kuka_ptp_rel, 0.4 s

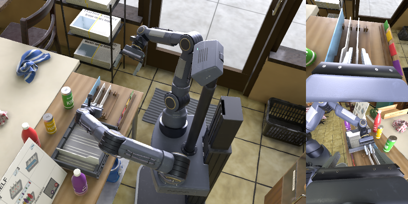R joints 40 -5 -2 105 44 89 66, 353 -296 1104, 39 80 -46, 89 -45 -3, 110. L joints -12 65 23 72 19 46 87, 492 -198 884, -21 -77 -60, -97 25 0, 26. Torso joints 454. Base. Camera 247 911 2383, -3 -62 -79, -100 -5 8

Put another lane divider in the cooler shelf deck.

L: PTP_REL {A1 0.05, A2 -0.13, A3 -0.01, A4 0.20, A5 0.00, A6 -0.01, A7 0.03}
L: GRIP(3.1)
